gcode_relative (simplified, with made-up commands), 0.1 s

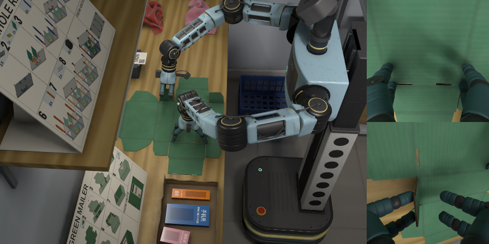R 596 -86 843, 8 28 -96, -2 96 27, 33, tips 19 -25 109, 19 25 109, -19 25 109, -19 -25 110. L 484 101 814, 0 0 -100, -100 0 0, 112, tips 19 66 131, 19 -66 131, -19 -66 131, -19 66 131. Base. Camera 372 1148 2235, 8 -62 -78, -100 -9 -3

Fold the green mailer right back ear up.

T1 G91 G1 X0.2 Y13.1 Z-6.3 A-1.2 B-1.3 C0.0 S33.4
T2 G91 G1 X0.0 Y0.3 Z0.0 A0.0 B0.0 C0.0 S100.8
